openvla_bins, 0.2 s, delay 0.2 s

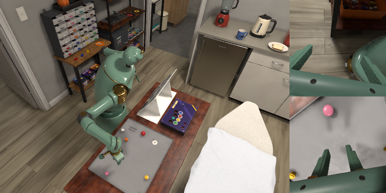R -180 410 1186, -3 70 71, -68 -54 50, 36. L -109 -145 2078, 43 87 23, -71 49 -51, 110. Base. Camera 1930, 3 -71 -71

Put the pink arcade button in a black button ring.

111 142 121 129 133 134 83 128 128 128 128 128 128 255 128 128 128
